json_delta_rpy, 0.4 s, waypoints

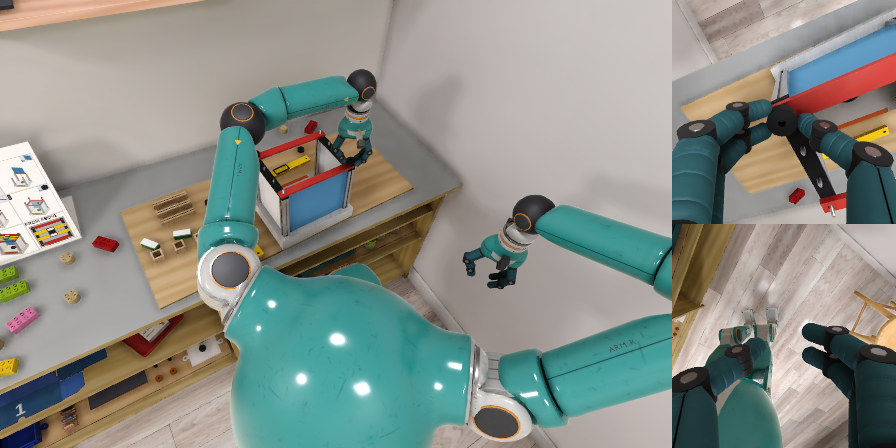R 298 -242 265, 3 1 -100, -6 -100 -1, 31, tips 0 -25 145, 12 23 147, -12 23 147. L 548 158 263, 0 0 -100, -43 90 0, 21, tips 0 20 145, 12 -18 147, -12 -18 147. Base. Camera -240 -3 1001, 59 13 -79, 32 -94 8

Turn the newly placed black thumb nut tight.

{"right": {"thumb": {"thumb_x": 0.0, "thumb_y": 0.7, "thumb_z": 0.0}, "index": {"index_x": 0.0, "index_y": -0.5, "index_z": -0.4}, "middle": {"middle_x": 0.0, "middle_y": -0.5, "middle_z": -0.7}}, "left": {"position": {"x": 2.2, "y": 0.0, "z": -0.4}, "rotation": {"roll": 0.0, "pitch": 0.0, "yaw": -49.9}, "grip": 0.01, "thumb": {"thumb_x": 0.0, "thumb_y": -18.4, "thumb_z": -8.1}, "index": {"index_x": 0.0, "index_y": 15.1, "index_z": -6.1}, "middle": {"middle_x": 0.0, "middle_y": 14.1, "middle_z": -6.1}}}
